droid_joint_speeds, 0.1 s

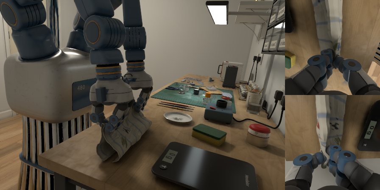R joints 5 47 -19 98 -6 23 -15, 513 -312 90, 14 1 -99, 99 4 15, 0, tips 0 -20 113, 16 -3 114, -16 -4 113. L joints -30 69 2 83 -39 39 65, 491 -122 88, 14 1 -99, -99 -5 -14, 0, tips 0 9 116, 16 -5 118, -16 -7 119. Torso joints 217. Camera 739 -691 287, -37 90 -25, 91 40 8

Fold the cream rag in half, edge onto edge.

[0.28, -0.09, 0.12, 0.68, -0.04, -0.98, -0.16, 1.00, 0.000, 0.000, 0.000, 0.000, 0.000, 0.000, 0.000, 0.000, 0.000, -0.69, 0.04, -0.65, 0.67, -0.36, -0.88, 0.94, 1.00, 0.000, 0.000, 0.000, 0.000, 0.000, 0.000, 0.000, 0.000, 0.000, 0.000]
